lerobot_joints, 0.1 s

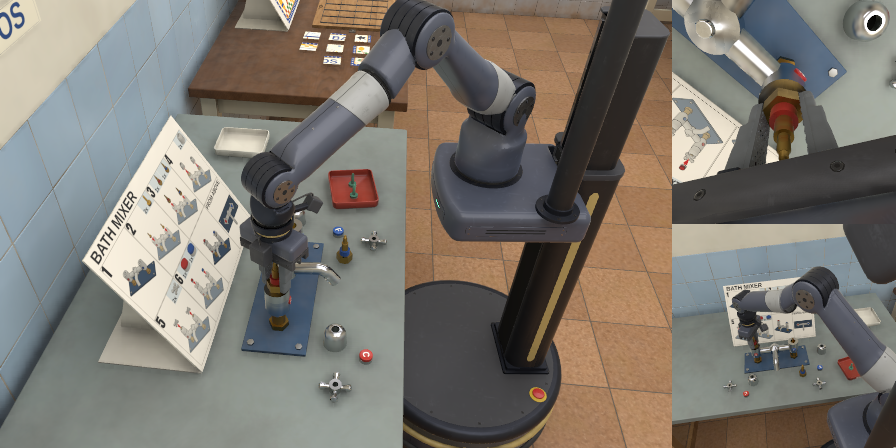R joints -40 57 55 0 68 164, 513 378 949, 0 0 -100, -83 56 0, 29. Torso joints 549. Base. Camera 430 1111 1732, -2 -75 -66, -100 1 2
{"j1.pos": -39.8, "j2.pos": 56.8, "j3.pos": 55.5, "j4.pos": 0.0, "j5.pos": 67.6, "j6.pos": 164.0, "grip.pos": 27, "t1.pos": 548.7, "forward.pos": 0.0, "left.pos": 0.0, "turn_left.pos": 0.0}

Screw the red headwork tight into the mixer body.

{"j1.pos": -39.9, "j2.pos": 56.8, "j3.pos": 55.3, "j4.pos": -0.1, "j5.pos": 67.7, "j6.pos": 168.0, "grip.pos": 0, "t1.pos": 548.7, "forward.pos": 0.1, "left.pos": 0.0, "turn_left.pos": 0.0}
